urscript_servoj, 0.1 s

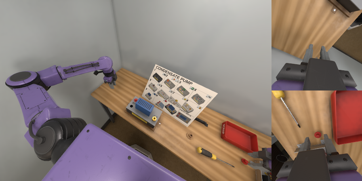R joints 78 94 82 98 64 84 81, 396 -536 70, -1 1 -100, 99 -17 -1, 46. L joints 114 82 58 111 -61 -96 -19, 442 398 149, 1 -1 -100, -97 -23 -1, 26. Torso joints 802. Base. Camera 116 34 690, 54 27 -80, 45 -89 0
servoj([1.3668, 1.6320, 1.4324, 1.7173, 1.1171, 1.4664, 1.4064]) # right
rq_move(130) # right
servoj([1.9840, 1.4334, 1.0136, 1.9407, -1.0584, -1.6798, -0.3365]) # left
rq_move(184) # left
set_torso([0.802])
set_base([0.000, 0.000, 0.0000])

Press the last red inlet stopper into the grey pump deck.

servoj([1.3463, 1.6107, 1.3873, 1.6679, 1.1471, 1.3761, 1.4141]) # right
servoj([1.9832, 1.4329, 1.0128, 1.9392, -1.0602, -1.6805, -0.3375]) # left
set_base([0.000, 0.000, 0.0001])
